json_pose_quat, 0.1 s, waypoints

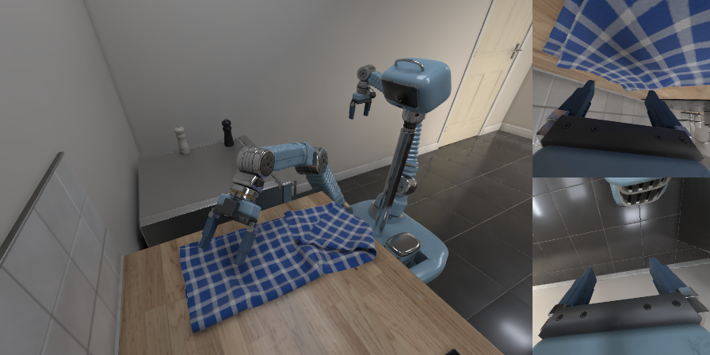R 424 -202 931, 0 0 -100, 0 100 0, 94. L -194 761 967, -46 60 -65, -80 -60 0, 90. Camera -575 806 1405, 77 -33 -55, -41 -91 -4
{"right": {"position": [0.424, -0.202, 0.931], "rotation": [0.001, -0.001, -1.000, 0.000], "gripper": 0.094}, "left": {"position": [-0.194, 0.761, 0.967], "rotation": [0.186, -0.814, 0.405, 0.373], "gripper": 0.090}}

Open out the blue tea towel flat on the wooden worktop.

{"right": {"position": [0.425, -0.202, 0.931]}, "left": {"position": [-0.190, 0.766, 0.967], "rotation": [0.185, -0.815, 0.407, 0.369], "gripper": 0.085}}
